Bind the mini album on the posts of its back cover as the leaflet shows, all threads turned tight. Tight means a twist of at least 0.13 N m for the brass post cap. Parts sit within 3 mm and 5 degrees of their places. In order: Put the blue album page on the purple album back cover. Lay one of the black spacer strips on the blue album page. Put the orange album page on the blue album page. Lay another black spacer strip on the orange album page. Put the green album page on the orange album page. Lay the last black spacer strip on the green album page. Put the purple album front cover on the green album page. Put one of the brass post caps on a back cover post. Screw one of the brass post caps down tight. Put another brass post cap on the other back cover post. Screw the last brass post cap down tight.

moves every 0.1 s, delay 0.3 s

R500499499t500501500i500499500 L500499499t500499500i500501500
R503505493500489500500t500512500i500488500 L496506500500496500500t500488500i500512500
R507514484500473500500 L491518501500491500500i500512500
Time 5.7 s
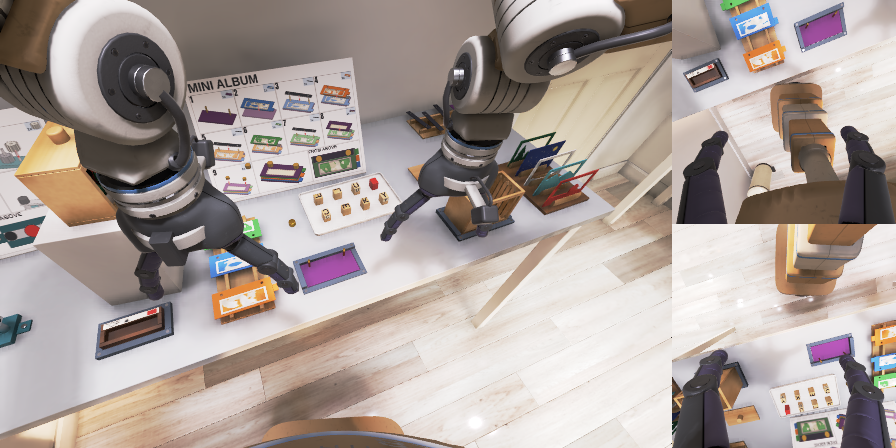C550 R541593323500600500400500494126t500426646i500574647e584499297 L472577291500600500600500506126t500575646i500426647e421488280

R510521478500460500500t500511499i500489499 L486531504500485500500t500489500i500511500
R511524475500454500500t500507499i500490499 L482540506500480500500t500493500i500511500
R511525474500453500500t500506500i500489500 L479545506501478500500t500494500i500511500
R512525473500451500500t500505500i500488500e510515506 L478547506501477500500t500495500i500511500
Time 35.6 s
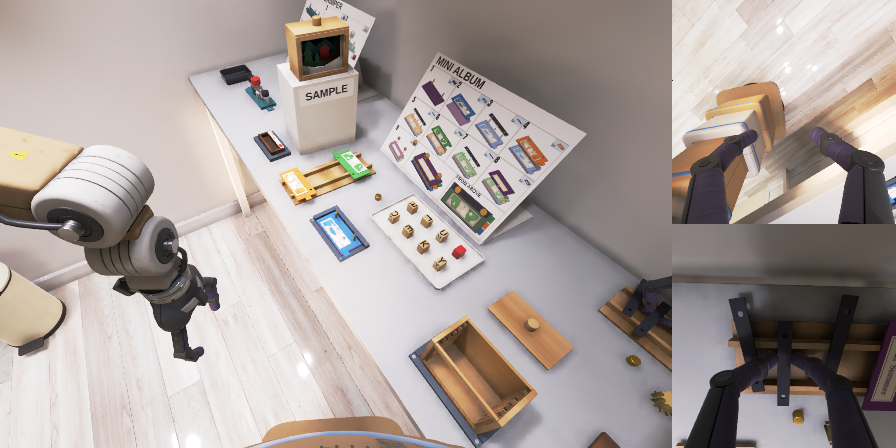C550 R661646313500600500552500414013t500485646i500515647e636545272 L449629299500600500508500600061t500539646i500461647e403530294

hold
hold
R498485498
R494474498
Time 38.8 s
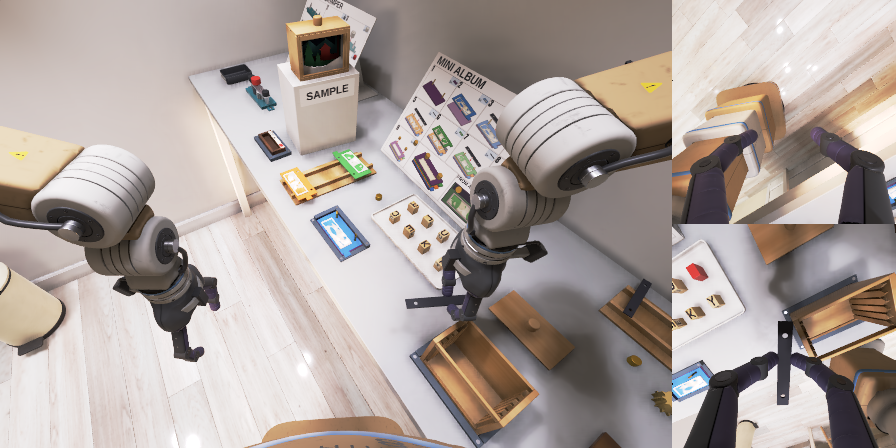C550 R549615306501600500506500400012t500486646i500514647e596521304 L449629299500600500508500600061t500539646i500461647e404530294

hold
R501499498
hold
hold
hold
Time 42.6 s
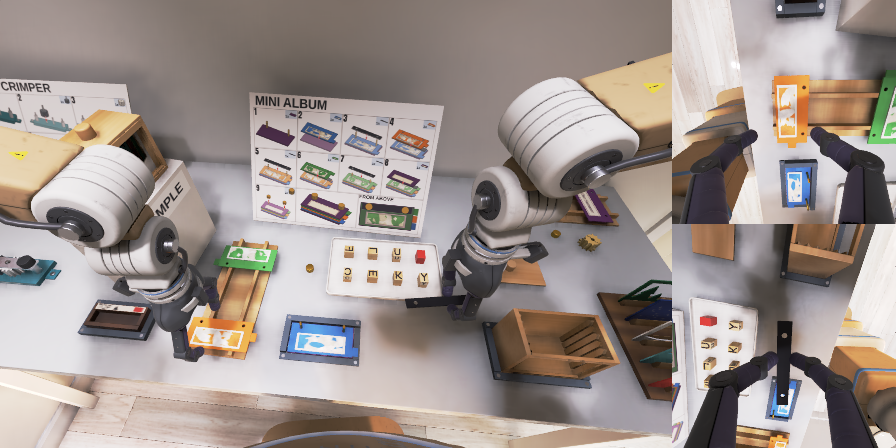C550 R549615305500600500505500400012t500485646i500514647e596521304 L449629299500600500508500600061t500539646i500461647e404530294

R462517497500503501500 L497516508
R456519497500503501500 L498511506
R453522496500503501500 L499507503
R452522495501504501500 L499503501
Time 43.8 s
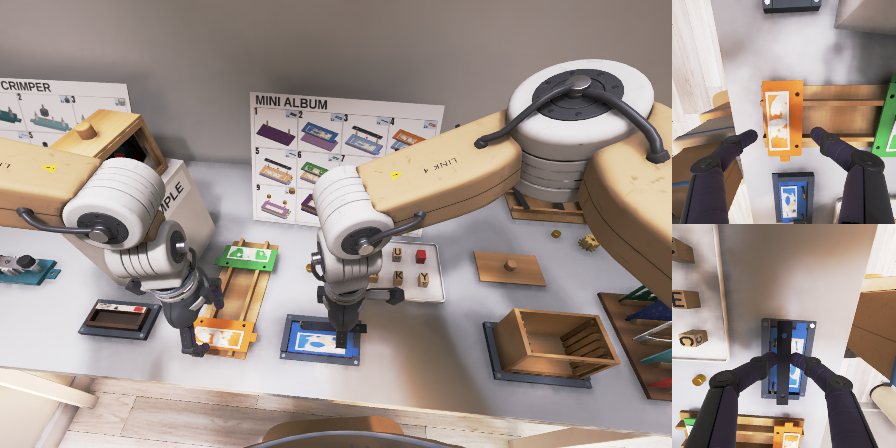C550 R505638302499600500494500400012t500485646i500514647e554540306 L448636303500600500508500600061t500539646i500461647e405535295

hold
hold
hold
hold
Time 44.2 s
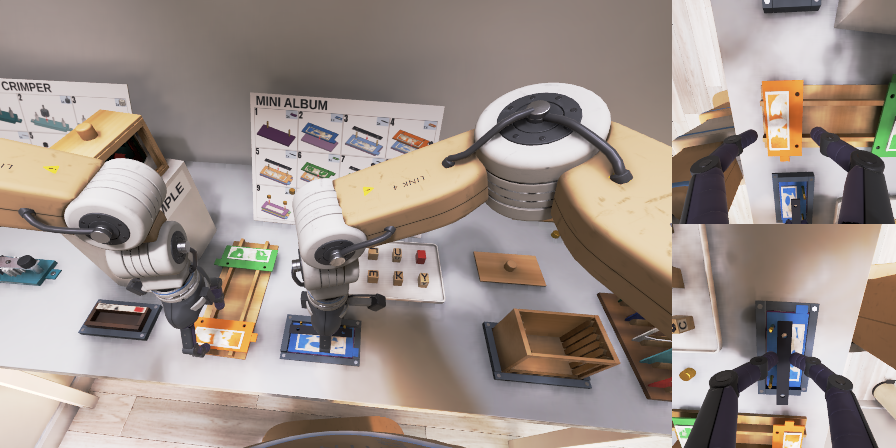C550 R500641302498600500492500400012t500485646i500514647e547543304 L448636303500600500508500600061t500539646i500461647e405535295

hold
L502498499
L503498499
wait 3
L501506498
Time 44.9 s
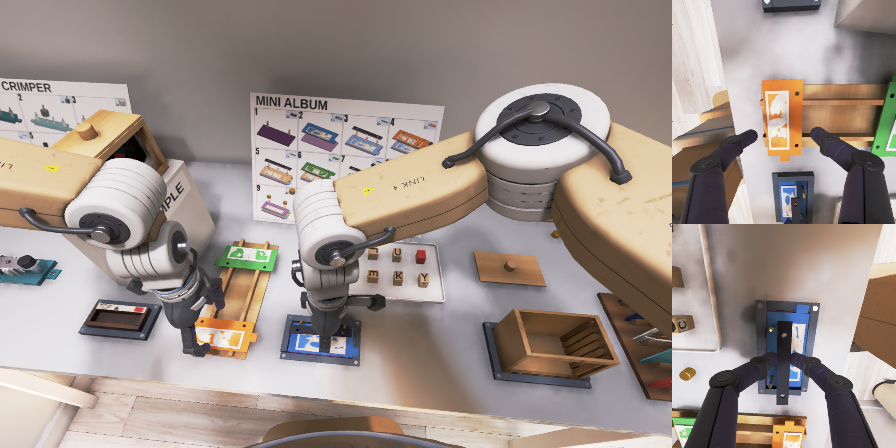C550 R500641302498600500493500400012t500485646i500514647e547543304 L449636303500600500508500600061t500539646i500461647e405535295

L501513498500501501500
L501514499
L502510500
L501505499
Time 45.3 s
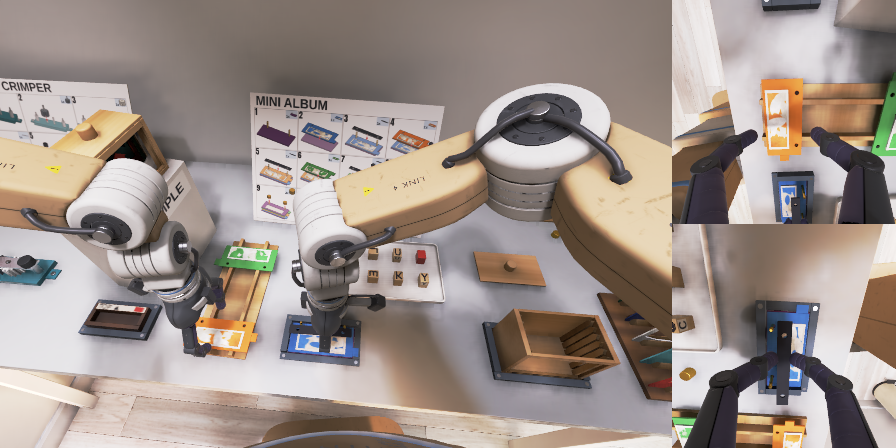C550 R500641302498600500493500400012t500485646i500514647e547543304 L449637303500600500508500600061t500539646i500461647e406536295

L501502499
hold
hold
hold
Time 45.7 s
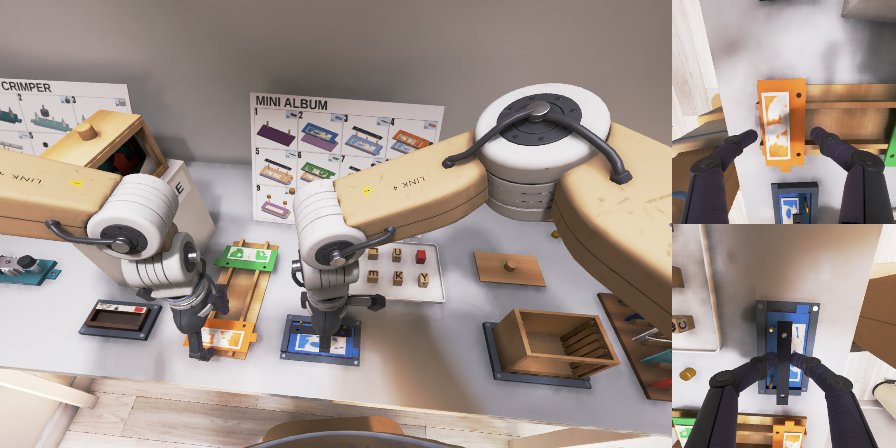C550 R500641302498600500493500400012t500485646i500514647e547543304 L449642303500600500509500600061t500539646i500461647e407539296

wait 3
L500500498
L499502498
L499504499
L500504500
L501504499
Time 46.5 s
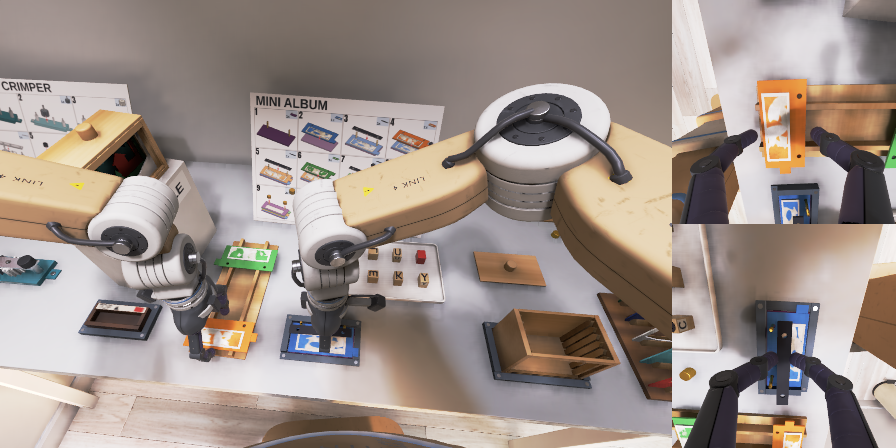C550 R500641302498600500493500400012t500485646i500514647e547543304 L449643303500600500509500600061t500539646i500461647e407540296

L501504499
L501504499
hold
hold
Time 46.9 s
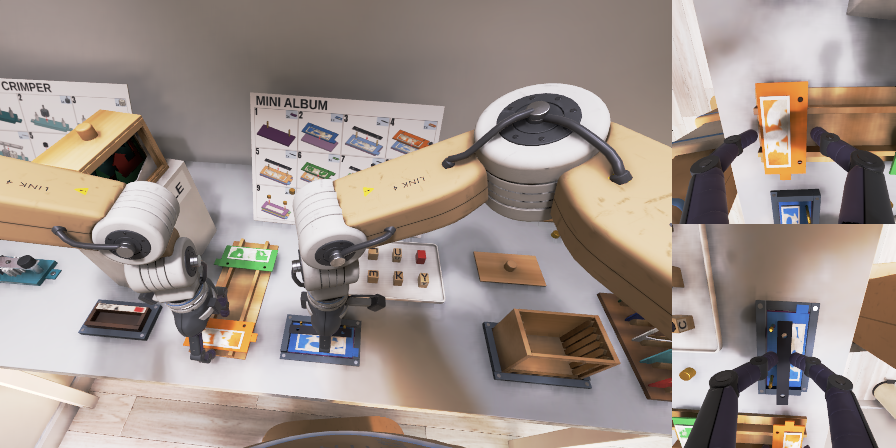C550 R500641302498600500493500400012t500485646i500514647e547543304 L448645303500600500509500600061t500539646i500461647e407541296

hold
Lt500495500i500505500
hold
Lt500495500i500505500
Lt500495500i500505500
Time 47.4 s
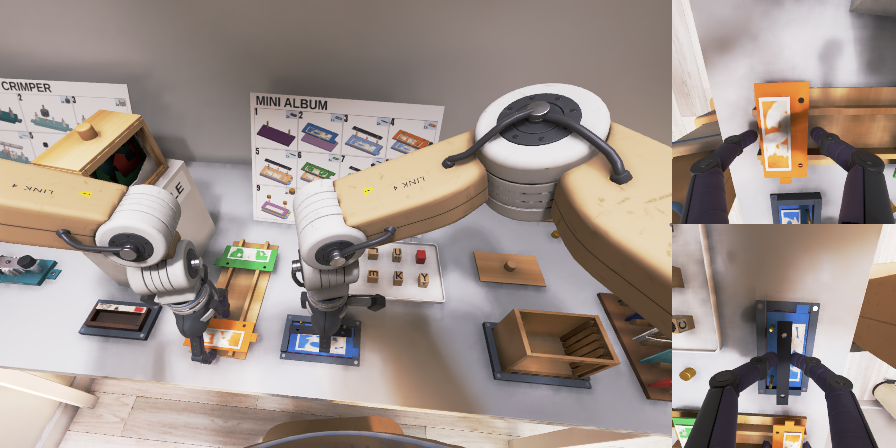C550 R500641302498600500493500400012t500485646i500514647e547543304 L448646303500600500509500600061t500539646i500461647e407543296

Lt500498500
Lt500496499i500507499
hold
Lt500495499i500508498
hold
Li500507499
hold
R502499502
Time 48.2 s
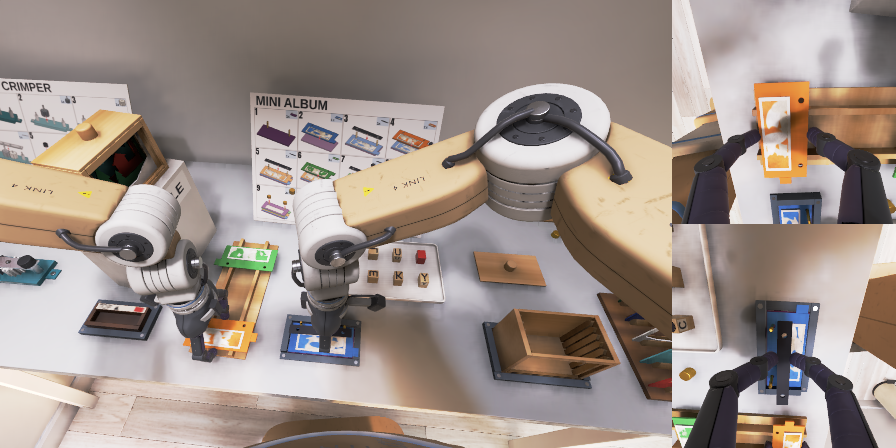C550 R500641302498600500493500400012t500485646i500514647e547543304 L448646303500600500509500600052t500534646i500466647e407543296

R503500506500501500500
R503501508500502501500
R503502507
R502501505
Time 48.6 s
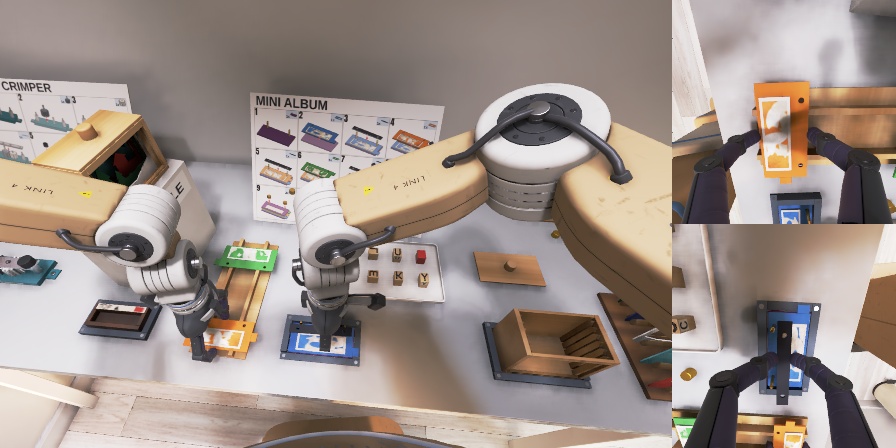C550 R500641303498600500492500400012t500485646i500514647e547543304 L448646303500600500509500600052t500534646i500466647e407543296

R502500503501500500500
hold
hold
R501499499
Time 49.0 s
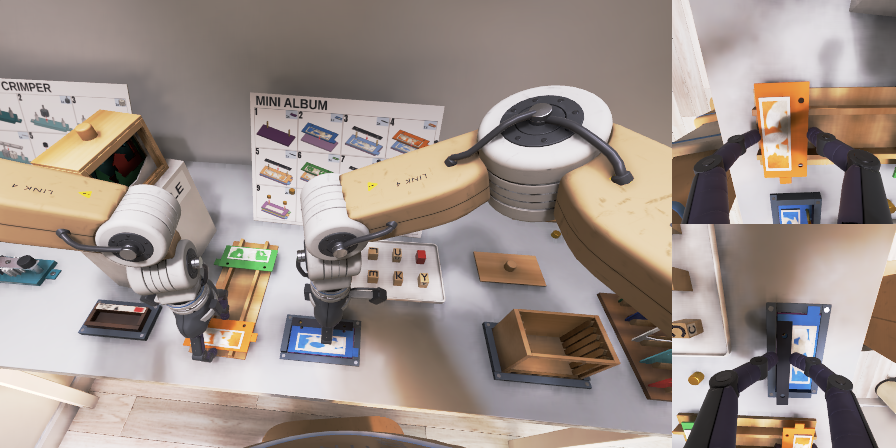C550 R501642306497600500491500400012t500485646i500514647e548544304 L448646303500600500509500600052t500534646i500466647e407543296

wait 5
R501499499
R501501498
R501502498
R501501499
R501500499
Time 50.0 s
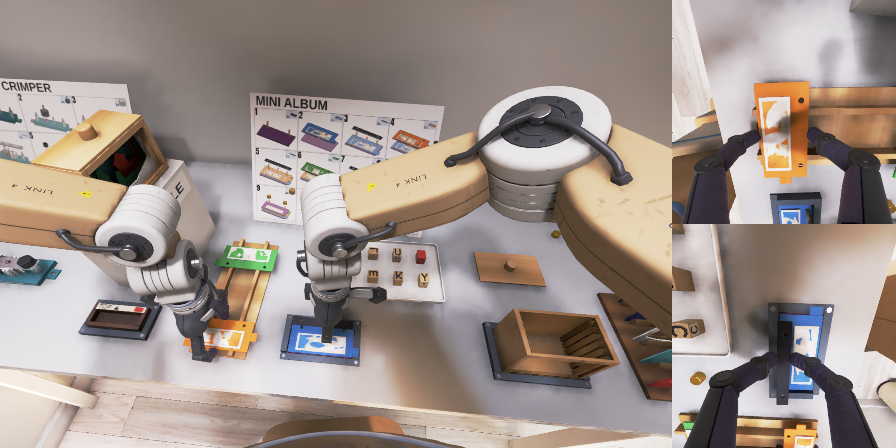C550 R501642307497600501491500400012t500485646i500514647e548544305 L448646303500600500509500600052t500534646i500466647e407543296

R501500499
R501501499
R501501499
R501502498
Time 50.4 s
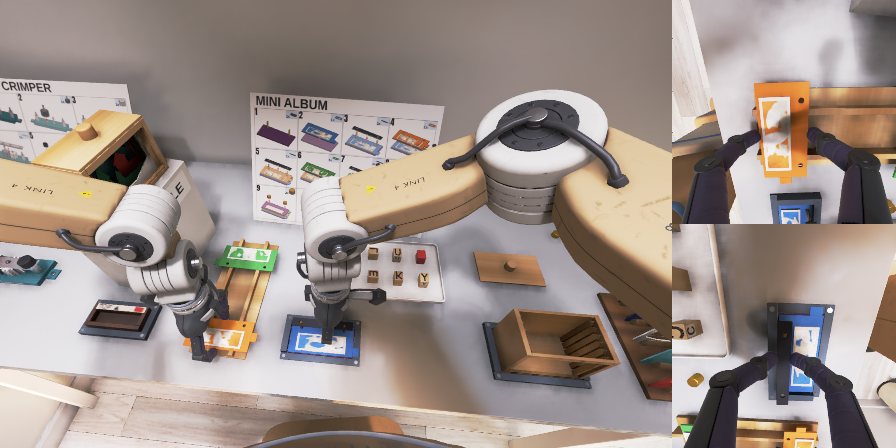C550 R501643306497600501491500400012t500485646i500514647e548545304 L448646303500600500509500600052t500534646i500466647e407543296

R501502498
R501502499
R501502499
R501502499
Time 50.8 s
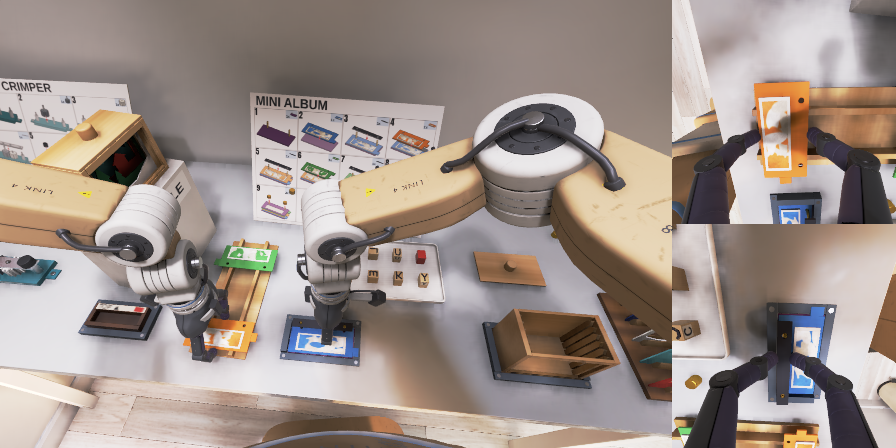C550 R501645306497600501491500400012t500485646i500514647e548546304 L448646303500600500509500600052t500534646i500466647e407543296

R501499499
hold
hold
hold
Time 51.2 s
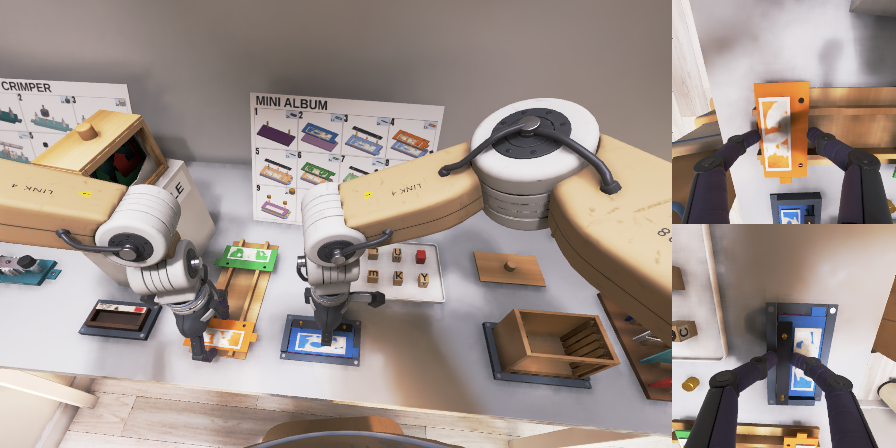C550 R500646306497600501491500400012t500485646i500514647e548547304 L448646303500600500509500600052t500534646i500466647e407543296

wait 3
Rt500502499i500497499
Rt500499500i500501500
Rt500497500i500502500
Rt500496500i500504500
Rt500496500i500504500
Rt500498500i500504500
hold
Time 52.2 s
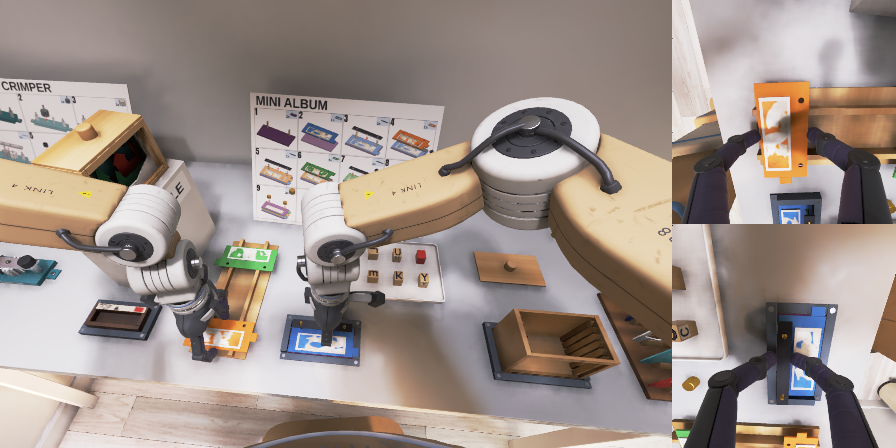C550 R500645306497600501491500400015t500484646i500515647e548546304 L448646303500600500509500600052t500534646i500466647e407543296

R502498499
R502491499i500500499 L501491499
R502480499500501500500 L502479499
R510473498499508500500 L513475497
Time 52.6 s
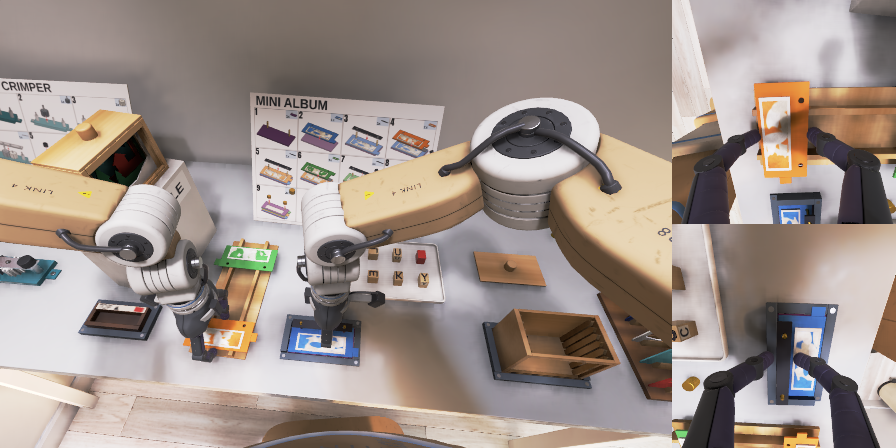C550 R500645306497600501491500400022t500480646i500519647e548547304 L448646303500600500509500600052t500534646i500466647e407543296

R523473498499519500500 L529481495
R536474498499530500500 L545489494
R543477498499537500500e540488510 L552495494
R547478497499541499500e542482506 L555498494
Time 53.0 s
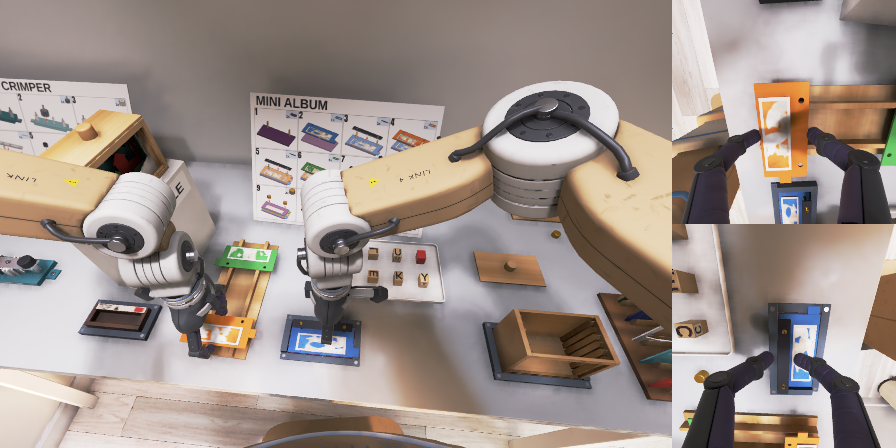C550 R502639306497600501487500401022t500480646i500519646e551543305 L450640303500600500509500600052t500534646i500466647e407539296

R548478497499542499500e543478503 L555499493
R548477497499543499500e542475499 L554500492500499500500
R546478497498542499500e543478496 L552502492
R546479497498541499500e541477492 L544505493
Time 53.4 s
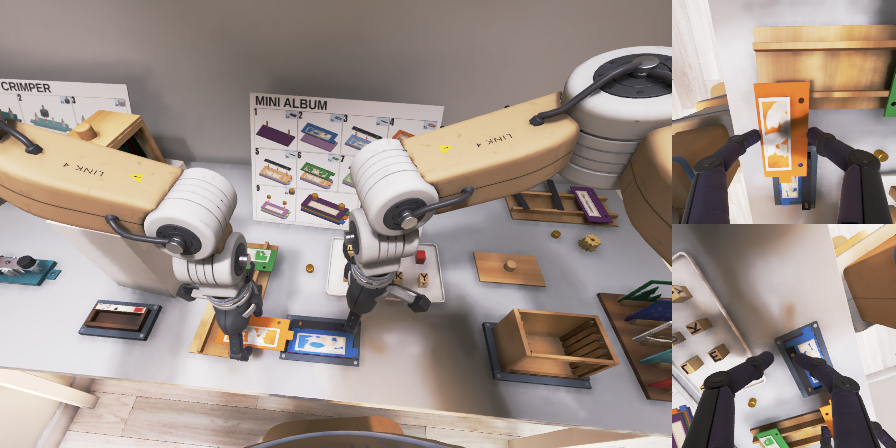C550 R517630306497600501442499419022t500480646i500519646e567537309 L469637301499600500509500600052t500534646i500466647e425539300

R545478497498540499500e542477489 L530508496
R536482497498533499500e534483489 L516507498
R524488497499523499500 L507505498
R513493498499513499500 L502502499
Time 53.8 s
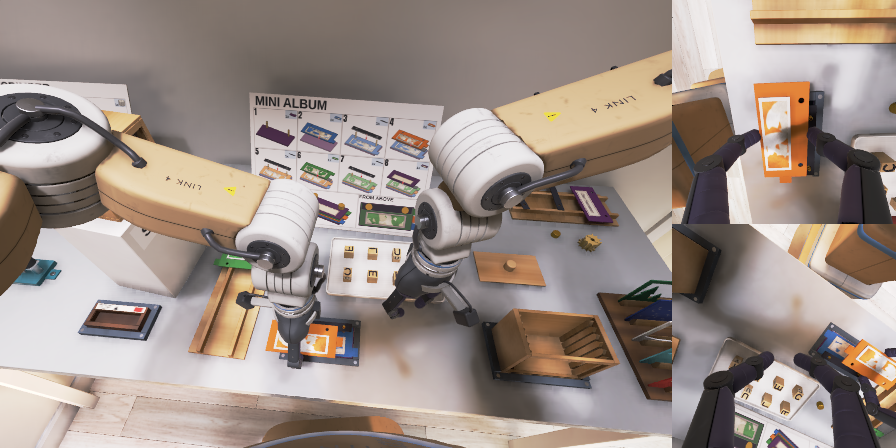C550 R537621305498600501406499466022t500480646i500519646e585527308 L490639298499600499508501600052t500534646i500466647e445542300

R506495499499507499500 L500500499
R503497499
hold
hold
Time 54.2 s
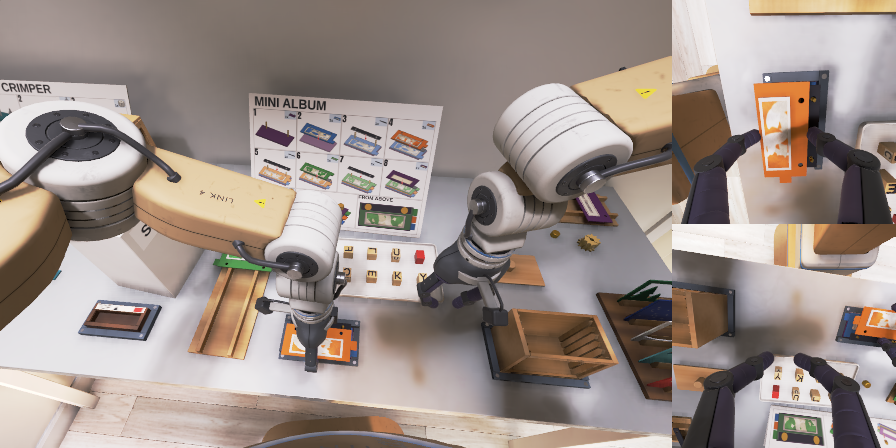C550 R548616305499600500400499501022t500480646i500519646e595522304 L495642298499600499508501600052t500534646i500466647e449545299

hold
hold
hold
hold
R497499498 L497499499
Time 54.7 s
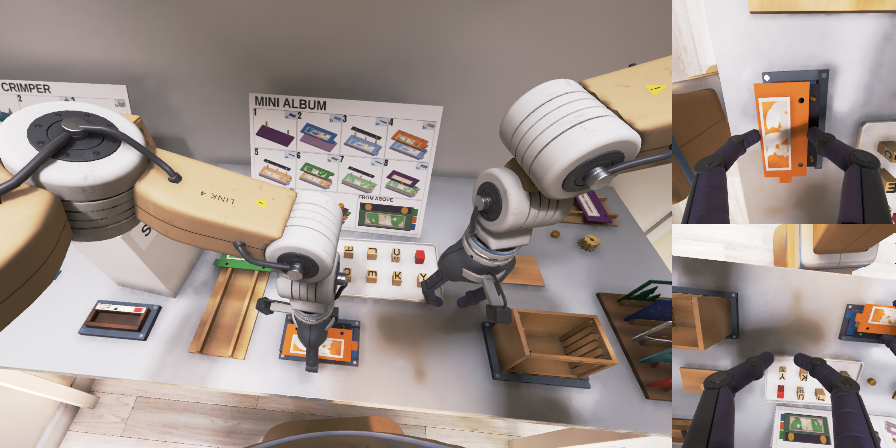C550 R549615305500600500400500503022t500480646i500519646e596522304 L495642298499600500508500600052t500534646i500466647e450545299

hold
hold
hold
hold
hold
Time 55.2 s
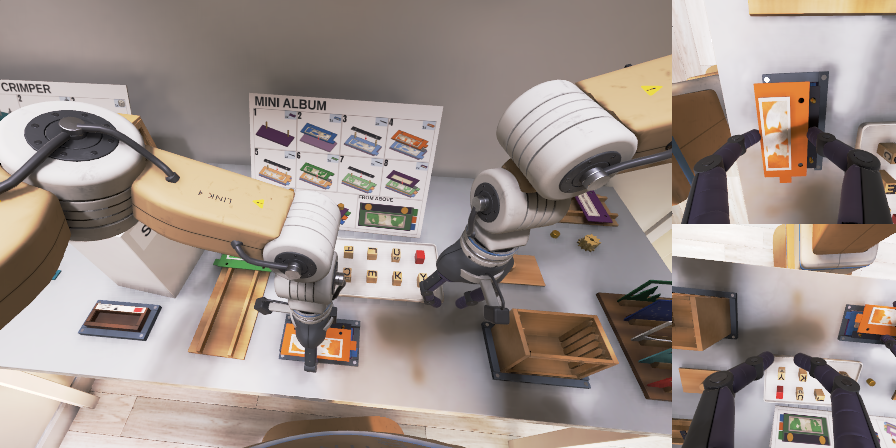C550 R549616305500600500400500503022t500480646i500519646e596522304 L494642298499600500508500600052t500534646i500466647e449545299

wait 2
L500499503
L501500506500500499500
L502500507500500498500
L501500506
L501499504501499499500
